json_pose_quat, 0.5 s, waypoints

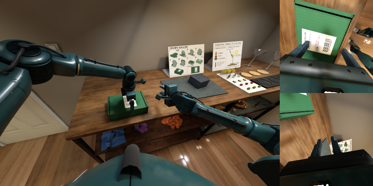R 542 -170 168, 91 18 -38, 37 7 93, 30. L 522 26 102, 10 2 -99, -98 -18 -11, 108. Base. Camera 113 -5 531, 75 -5 -66, -7 -100 0
{"right": {"position": [0.542, -0.170, 0.168], "rotation": [0.354, 0.530, 0.638, 0.432], "gripper": 0.030}, "left": {"position": [0.522, 0.026, 0.102], "rotation": [0.040, -0.769, 0.638, -0.035], "gripper": 0.108}, "base": [0.000, 0.000, 0.000]}

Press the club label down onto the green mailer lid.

{"right": {"rotation": [0.355, 0.530, 0.637, 0.432]}, "left": {"position": [0.519, 0.025, 0.076], "rotation": [0.046, -0.769, 0.637, -0.035], "gripper": 0.094}}
